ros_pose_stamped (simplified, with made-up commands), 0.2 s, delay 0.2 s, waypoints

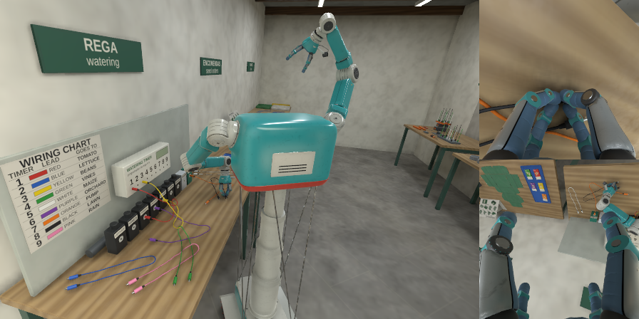R 287 -184 817, 57 28 -77, -26 95 15, 126, tips 0 -73 123, 72 0 123, 0 72 123, -72 0 123. L 363 170 13, -24 0 -97, -72 -67 18, 7, tips 0 10 122, 5 0 121, 0 -10 122, -16 0 123. Base. Camera -937 465 777, 89 -26 -36, -26 -96 5
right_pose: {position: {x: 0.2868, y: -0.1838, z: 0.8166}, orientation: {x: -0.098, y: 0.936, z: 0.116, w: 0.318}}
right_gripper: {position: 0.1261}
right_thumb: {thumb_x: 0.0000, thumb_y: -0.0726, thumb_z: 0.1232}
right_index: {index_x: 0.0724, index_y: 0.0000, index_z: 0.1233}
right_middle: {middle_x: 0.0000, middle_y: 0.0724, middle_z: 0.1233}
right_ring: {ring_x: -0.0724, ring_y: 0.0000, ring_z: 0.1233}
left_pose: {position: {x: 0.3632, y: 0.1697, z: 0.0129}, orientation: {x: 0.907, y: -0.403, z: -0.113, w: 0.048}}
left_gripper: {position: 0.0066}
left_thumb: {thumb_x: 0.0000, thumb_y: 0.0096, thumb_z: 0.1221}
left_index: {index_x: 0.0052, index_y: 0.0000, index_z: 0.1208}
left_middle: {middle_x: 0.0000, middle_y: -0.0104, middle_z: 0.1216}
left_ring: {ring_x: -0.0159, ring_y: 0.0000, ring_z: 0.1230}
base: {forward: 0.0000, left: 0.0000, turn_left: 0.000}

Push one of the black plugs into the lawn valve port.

right_pose: {position: {x: 0.2864, y: -0.1841, z: 0.8169}, orientation: {x: -0.098, y: 0.936, z: 0.115, w: 0.318}}
left_pose: {position: {x: 0.3616, y: 0.1732, z: 0.0251}, orientation: {x: 0.907, y: -0.402, z: -0.114, w: 0.049}}
left_gripper: {position: 0.0000}
left_thumb: {thumb_x: 0.0000, thumb_y: -0.0123, thumb_z: 0.1072}
left_index: {index_x: -0.0203, index_y: 0.0000, index_z: 0.0990}
left_middle: {middle_x: 0.0000, middle_y: 0.0192, middle_z: 0.0988}
left_ring: {ring_x: 0.0159, ring_y: 0.0000, ring_z: 0.0991}
base: {forward: 0.0000, left: 0.0000, turn_left: 0.001}
